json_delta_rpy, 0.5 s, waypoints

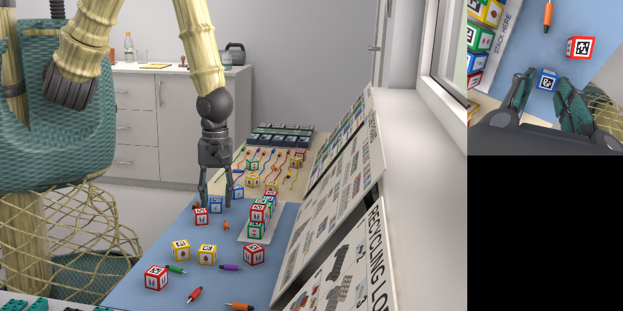R 392 -559 733, 0 -1 -100, -95 32 0, 44. Base. Camera 111 -1584 1168, 29 91 -29, 95 -30 0

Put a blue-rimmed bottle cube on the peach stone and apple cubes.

{"arm": {"position": {"x": 1.0, "y": -0.9, "z": 4.4}, "grip": 0.19}, "base": {"forward": 0.0, "left": 0.0, "turn_left": -0.1}}
